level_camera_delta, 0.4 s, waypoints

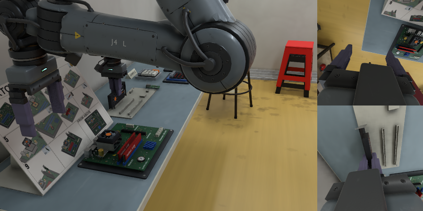R -199 484 1182, 0 100 1, 95 0 -32, 12. L -252 285 570, 0 100 0, 27 0 96, 94. Base. Camera 550, -2 42 91, 100 5 0

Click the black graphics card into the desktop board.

R500485498500500500488
